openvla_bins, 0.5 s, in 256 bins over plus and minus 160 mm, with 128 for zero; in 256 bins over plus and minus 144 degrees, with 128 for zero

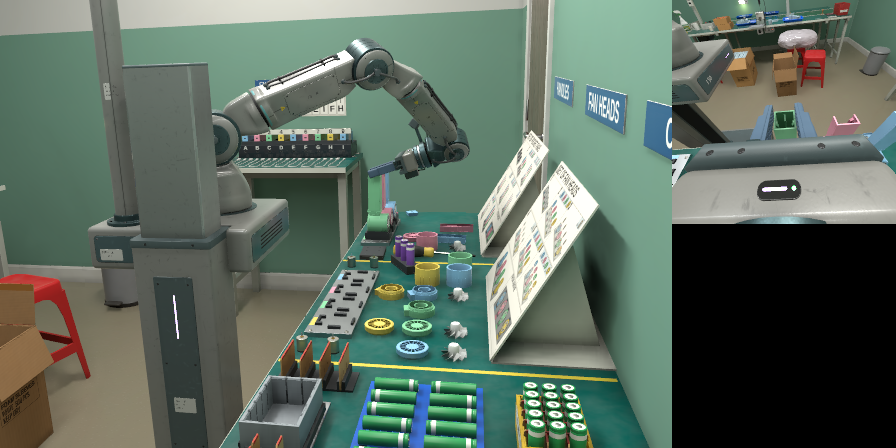R 102 -139 1734, -91 29 28, 21 -24 95, 30. Base. Camera 1285, -4 -97 -24

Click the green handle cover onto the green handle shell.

128 131 129 128 128 128 1 128 128 128
